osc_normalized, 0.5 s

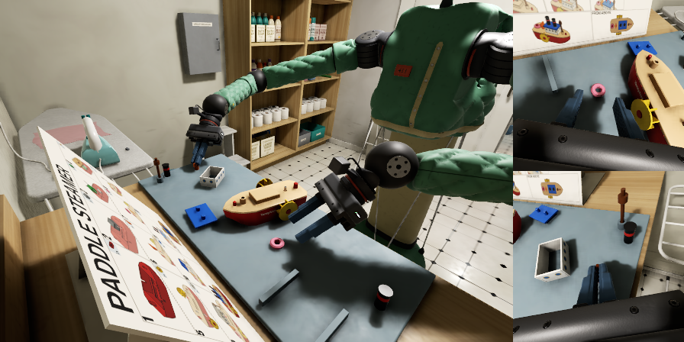R 952 -247 940, 63 45 -63, 58 -82 0, 5. L 929 182 957, 68 -39 -62, -50 -87 0, 48. Camera 1235 442 1300, -53 -70 -48, -80 60 1

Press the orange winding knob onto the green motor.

[-0.116, 0.385, 0.294, -0.004, -0.001, 0.291, 0.99, 0.000, 0.000, 0.000, 0.000, 0.000, 0.000, 0.12]
